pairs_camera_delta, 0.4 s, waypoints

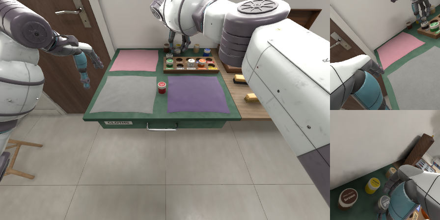R 81 -383 769, -1 62 78, 91 -33 27, 48, tips 21 24 153, 30 92 154, 6 92 155. L -312 -155 530, 0 62 79, -2 79 -62, 119, tips 21 13 152, 30 -130 154, 6 -130 154. Base. Camera 1218, 0 -62 -79

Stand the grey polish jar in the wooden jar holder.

R: position x=+0 y=+0 z=+0 rotation rx=+0.4 ry=+0.2 rz=-0.3 grip=-9 thumb thumb_x=+0 thumb_y=+5 thumb_z=+0 index index_x=+0 index_y=-4 index_z=+0 middle middle_x=+0 middle_y=-6 middle_z=+0 | L: position x=+0 y=+0 z=+0 rotation rx=+0.0 ry=+0.0 rz=+0.0 | base forward=+0 left=+0 turn_left=+0.0
